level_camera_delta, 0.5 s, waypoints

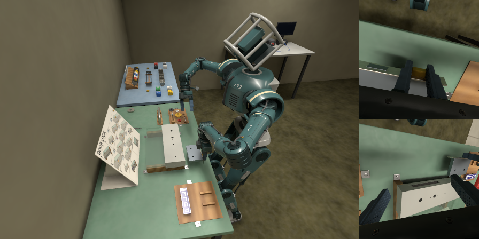R 39 704 1070, 8 85 -52, 46 -49 -74, 110. L 127 819 758, 1 100 -1, 14 -1 -99, 24. Base. Camera 887, -1 59 81, 100 1 0

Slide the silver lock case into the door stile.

R500500500500500500500 L466503660501500501476 B500500500
